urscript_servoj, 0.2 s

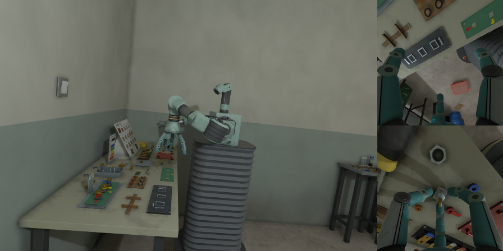R joints 78 77 -94 85 -117 88 63, 418 -558 22, -1 0 -100, -16 99 0, 35, tips 0 -25 146, 22 13 146, -22 13 146. L joints 91 73 -69 122 -131 139 -92, 366 371 234, 0 0 -100, 0 -100 0, 142, tips 0 82 147, 71 -41 147, -71 -41 147. Torso joints 341. Base. Camera 359 1463 488, -7 -99 -11, -99 5 11
servoj([1.3557, 1.3441, -1.6435, 1.4810, -2.0441, 1.5351, 1.0986]) # right
rq_move(193) # right
set_thumb([0.000, -0.025, 0.146]) # right
set_index([0.022, 0.013, 0.146]) # right
set_middle([-0.022, 0.013, 0.146]) # right
servoj([1.5818, 1.2696, -1.1979, 2.1266, -2.2862, 2.4239, -1.6060]) # left
rq_move(0) # left
set_thumb([0.000, 0.082, 0.147]) # left
set_index([0.071, -0.041, 0.147]) # left
set_middle([-0.071, -0.041, 0.147]) # left
set_torso([0.341])
set_base([0.000, 0.000, 0.0000])

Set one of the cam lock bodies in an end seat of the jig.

servoj([1.3564, 1.3452, -1.6431, 1.4859, -2.0458, 1.5366, 1.1014]) # right
set_index([0.021, 0.012, 0.147]) # right
set_middle([-0.021, 0.012, 0.147]) # right
set_base([0.000, 0.000, 0.0001])
